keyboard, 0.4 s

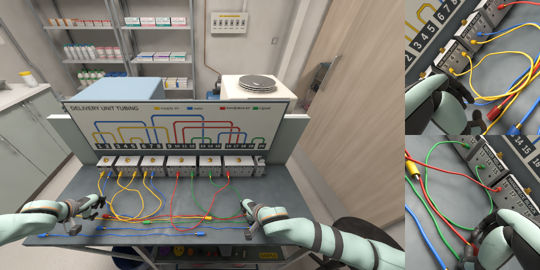R 172 632 260, 0 100 0, -24 0 97, 7, tips 14 26 90, 15 53 92, 5 37 62. L -391 586 253, 1 100 -1, -17 -1 -99, 6, tips 15 -26 91, 15 -53 91, 5 -36 62. Base. Head 0 38. Camera 641, 0 64 77, 100 0 0

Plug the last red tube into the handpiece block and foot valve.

R> f8 x1 L> x1
